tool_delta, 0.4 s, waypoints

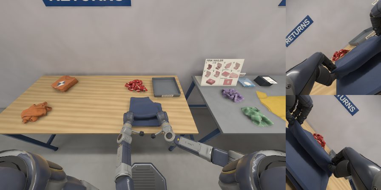R 126 702 391, 2 79 62, -29 -59 76, 0, tips 24 41 123, 21 57 127, 4 48 126, -12 47 122, -28 49 109. L -85 699 388, 2 79 61, -5 61 -79, 3, tips 14 -33 123, 22 -51 126, 4 -51 127, -14 -49 122, -28 -49 109. Base. Head 0 49. Camera 1608, 0 75 66, 100 0 0

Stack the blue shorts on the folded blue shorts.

R511469500493497500500t497535479i498472487m502487492r500500499l500501500 L502532498508499501497t507460479i496526486m501516491r502507497l500500500 B500500500 E501500
